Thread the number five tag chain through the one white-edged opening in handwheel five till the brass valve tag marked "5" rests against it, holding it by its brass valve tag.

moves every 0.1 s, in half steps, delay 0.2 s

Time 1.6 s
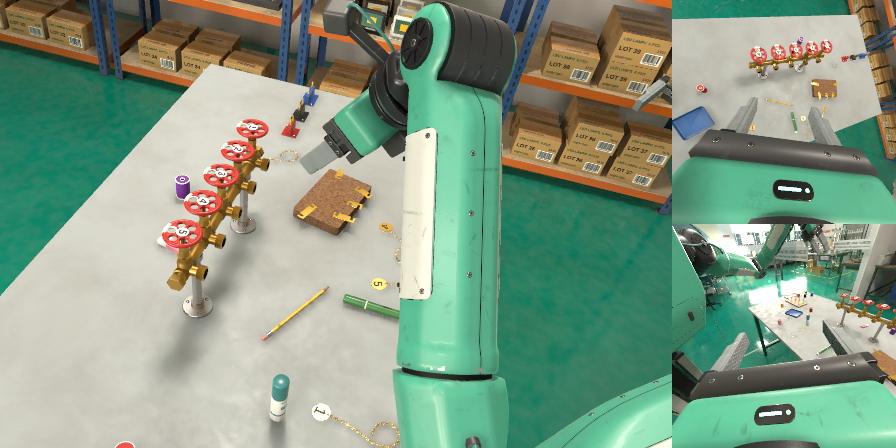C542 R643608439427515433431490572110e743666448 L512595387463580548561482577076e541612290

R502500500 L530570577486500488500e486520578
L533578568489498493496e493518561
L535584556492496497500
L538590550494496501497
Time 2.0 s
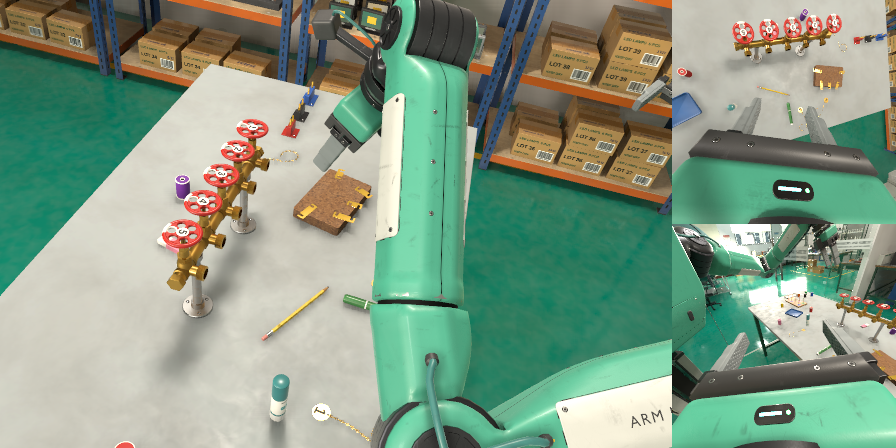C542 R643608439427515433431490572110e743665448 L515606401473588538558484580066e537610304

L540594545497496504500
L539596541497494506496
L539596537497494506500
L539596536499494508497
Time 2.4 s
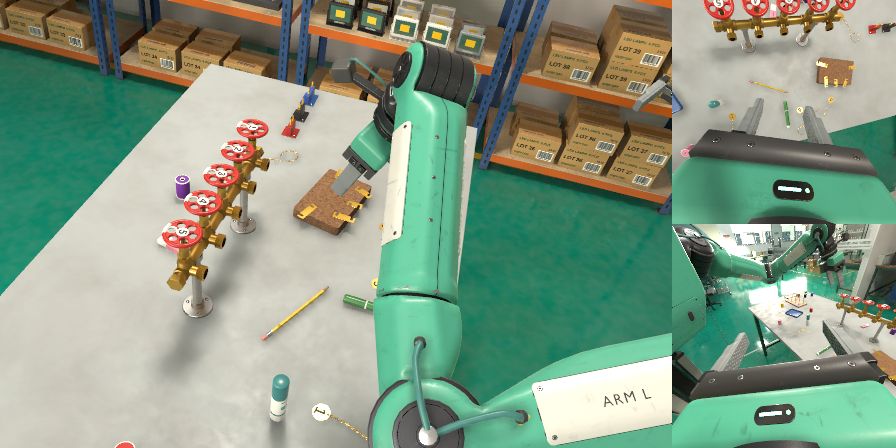C542 R643608439427515433431490572110e743665448 L522629414471590531554489583055e538618313

L538598532501494510500
L538598530501494510500
L538598530499494510500
L538598530499492510496
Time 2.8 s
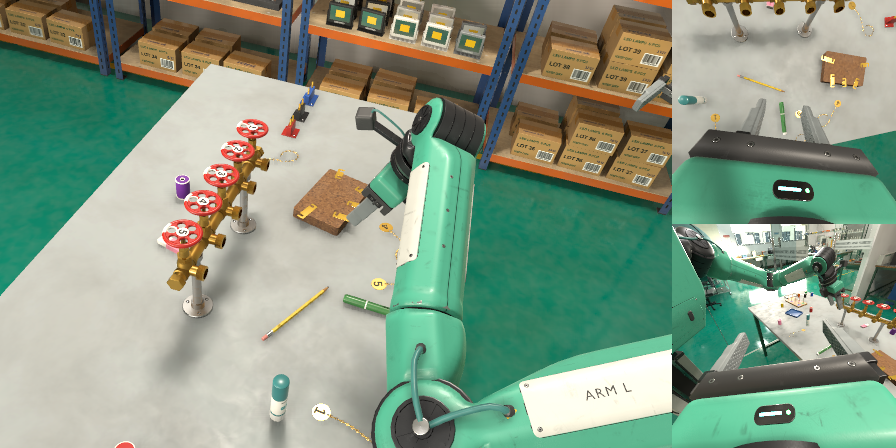C542 R643608439427515433431490572110e743665448 L529648421465589529551493586052e542628317

L534596532499492508500
L530596533499494504500
L527594537498496500500
L525590539496496497500
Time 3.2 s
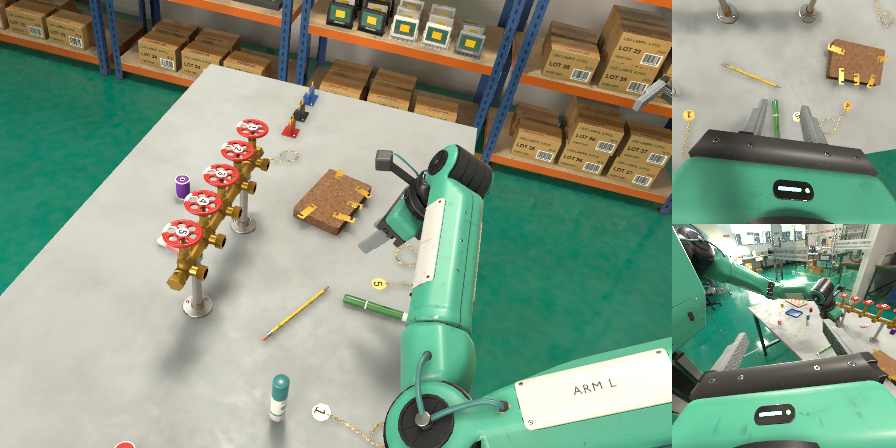C542 R643608439427515433431490572110e743665448 L537672429457587525546498589048e548639323

L519578538495496495500
L514566534495496493500
L509548525495498495500
L506532517498498496500
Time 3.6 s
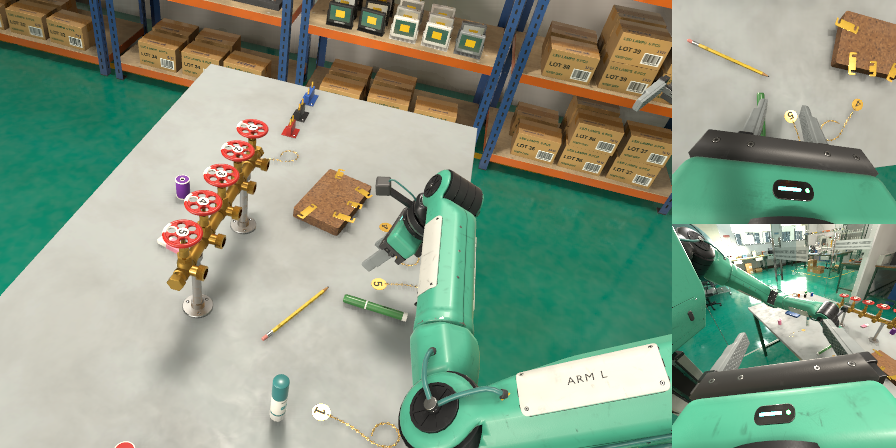C542 R643608439427515433431490572110e743665448 L540689436458588521544499590048e554648332

L505514507
L502504502500500500500
L502498498
hold
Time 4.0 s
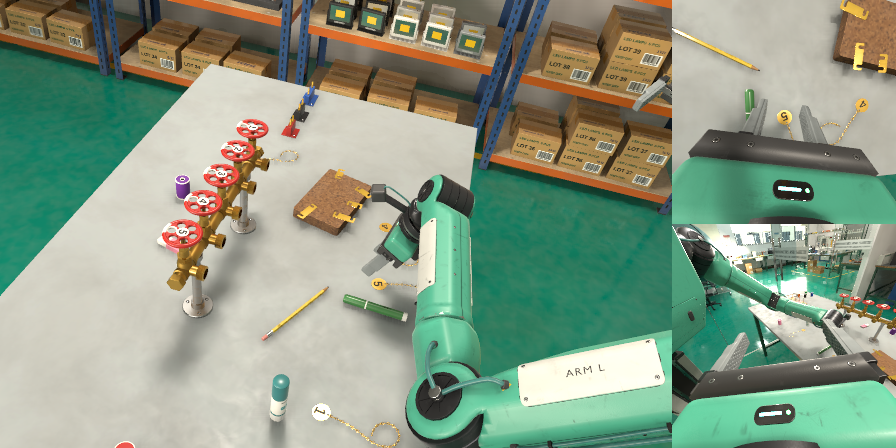C542 R643608439427514433431490572110e743665448 L542697440461590518542500591048e557651337

hold
hold
L502496498
hold
L502496498
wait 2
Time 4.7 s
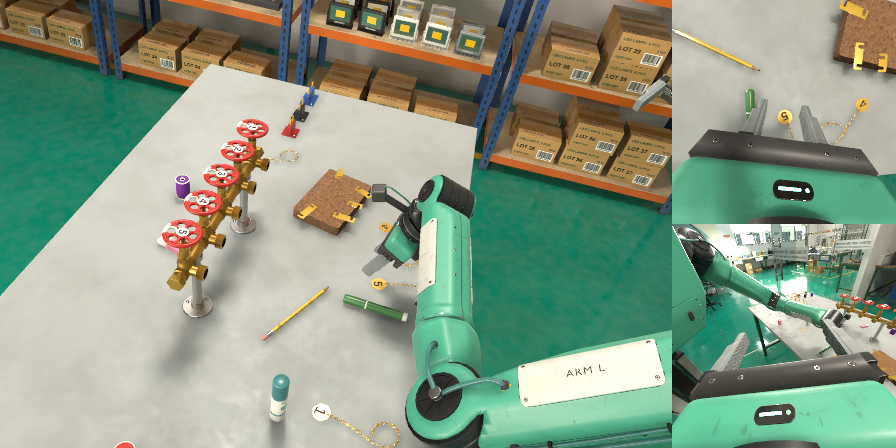C542 R643608439427514433431490572110e743665448 L542697440461590519543500590048e557651337

L510508501500500500496
L519522504500500500493e505502509
L523540503e507506511
L521548503e505504511
L514546502e497496510
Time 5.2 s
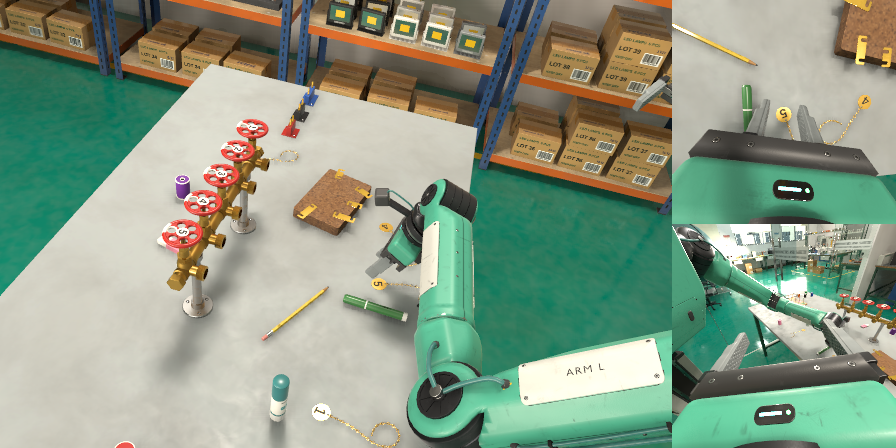C542 R643608439427514433431490572110e743665448 L544700441461590519543500590041e558651337

L506532501e497494508
L502522498
L502516498
L502508500
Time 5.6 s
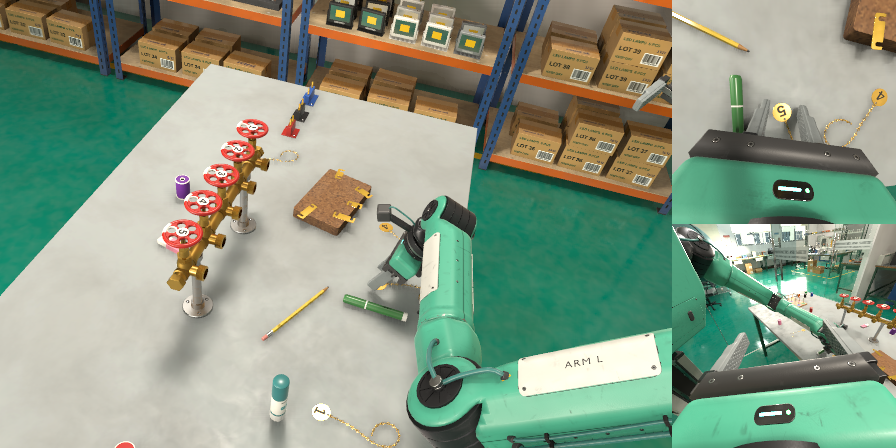C542 R643608439427514433431490572110e743665448 L546709441460590518543500591041e558651339

L502502500
hold
hold
L502500498500500500494
L500502498
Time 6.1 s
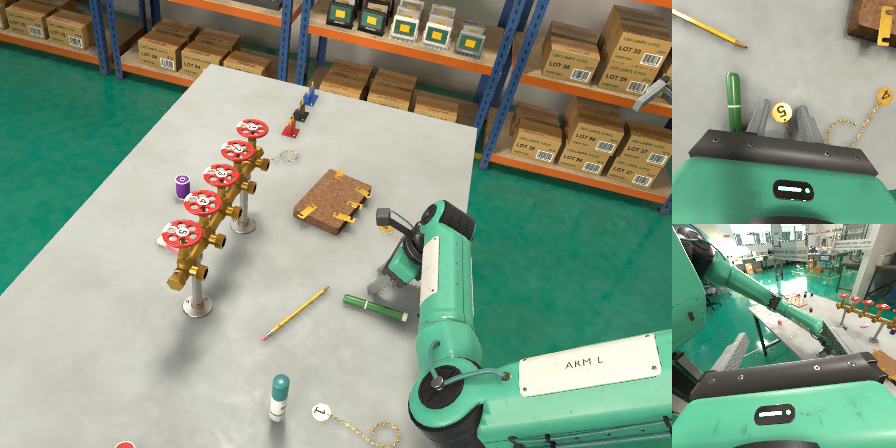C542 R643608439427514433431490572110e743665448 L546711441461590518543500590041e558651339

L500506498
L502498500
hold
hold
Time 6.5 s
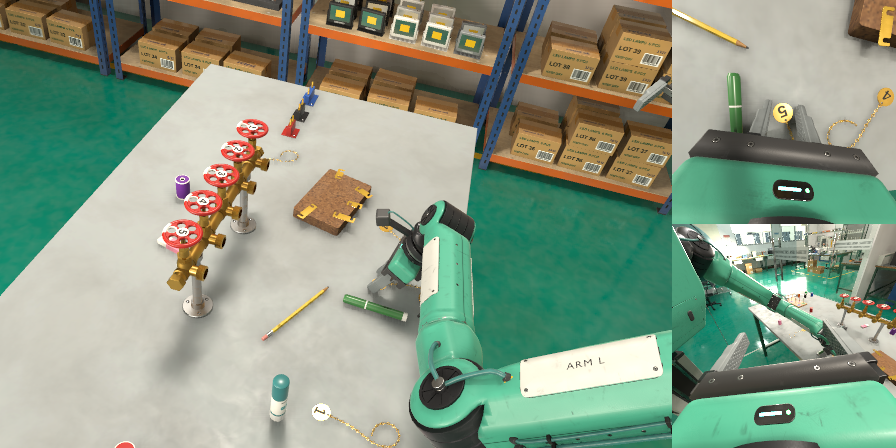C542 R643608439427514433431490572110e743665448 L546711441460590518543500591036e558651339

hold
L500498498
hold
hold
L502500500
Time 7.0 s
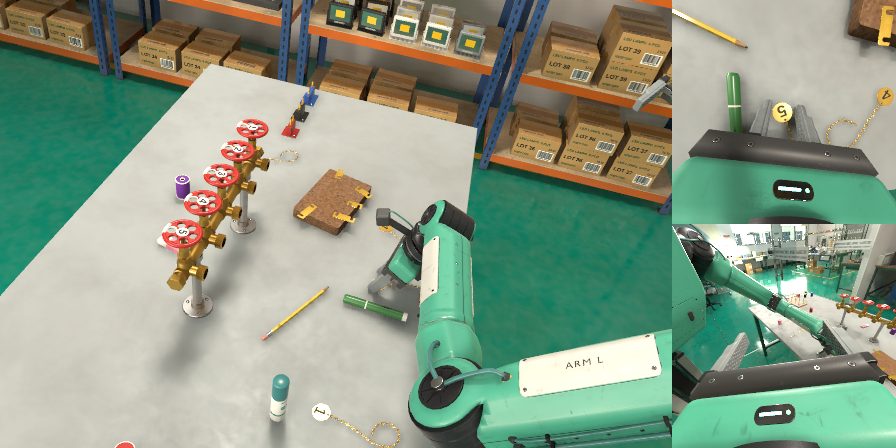C542 R643608439427514433431490572110e743665448 L546711441461590518543500590035e558651339

L502500500500500500493
hold
hold
L500500500500500500493
hold
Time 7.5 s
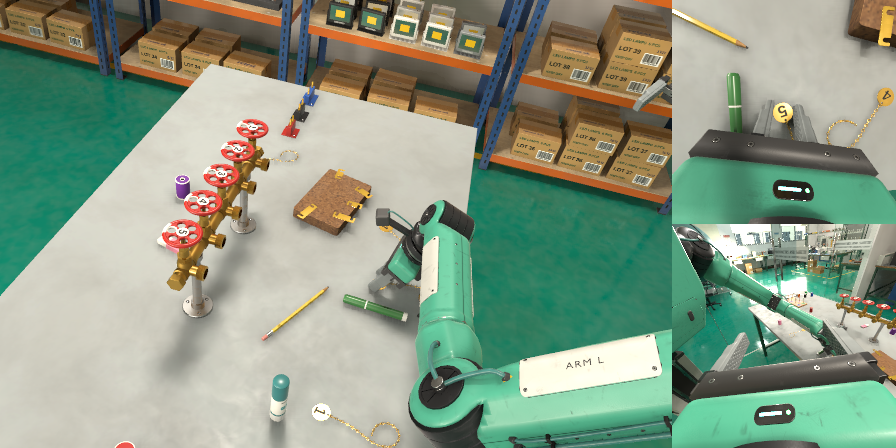C542 R643608439427514433431490572110e743665448 L546711441461590518543500590029e558651339

hold
L502500498
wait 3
L502496498
L502488498
L504474498
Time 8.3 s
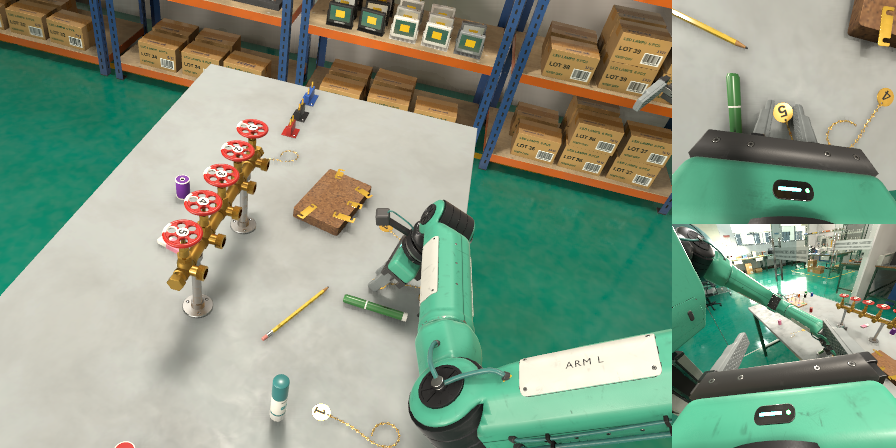C542 R643608439427514433431490572110e743665448 L546711441461590518543500590029e558651339

L506462497
L508446499502502500500
L510432499
L516418496500502502500
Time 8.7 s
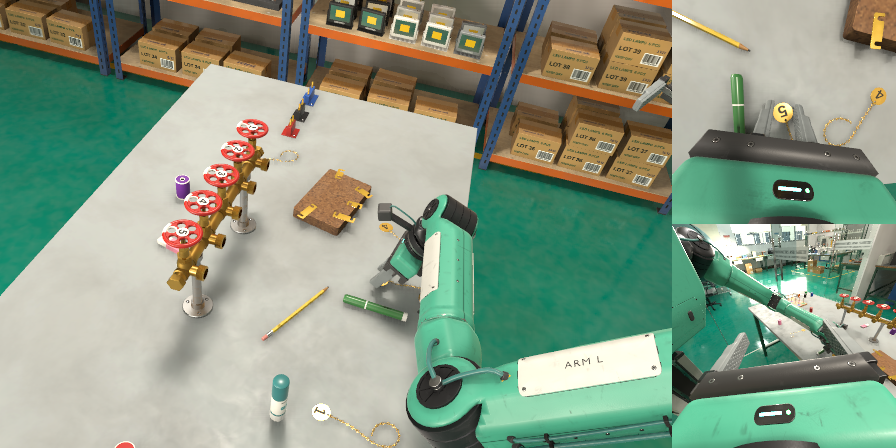C542 R643608439427514433431490572110e743665448 L546707441461590518543500590029e557650339

L522410495500504502500
L524400495502506504500
L524396495502506504500
L521392493502506504500e471456512
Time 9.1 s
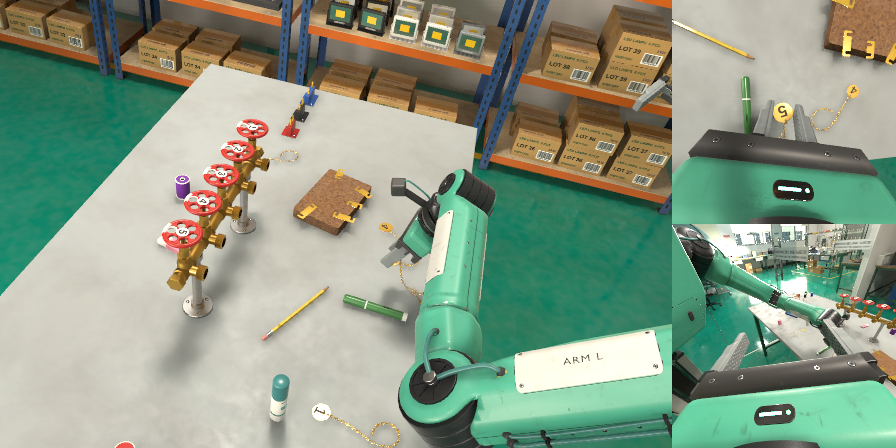C542 R643608439427514433431490572110e743665448 L550690441460590520545500589029e554646338

L517392494502508504500e463442513
L509394493504508503500e467446506
L501396492504510501500e477458507
L487396490502510504500
